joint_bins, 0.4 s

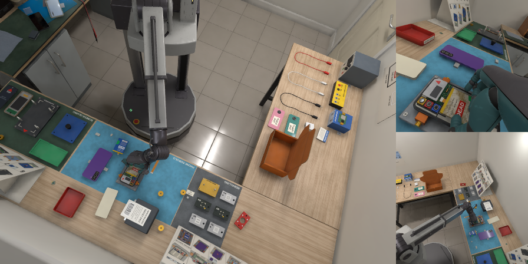R joints -6 72 196 -41 -79 137, 722 -64 37, 32 -11 -94, -40 -91 -3, 28, tips 16 16 107, 16 80 107, 6 36 86, -9 32 78, -18 32 70. Torso joints 710. Base. Camera 1043 123 1272, -40 10 -91, 0 99 11

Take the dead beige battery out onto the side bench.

128 126 131 128 130 130 78 128 128 128 128 128 128 128 128 128 128 128 128 128 128 128 128 128 128 128
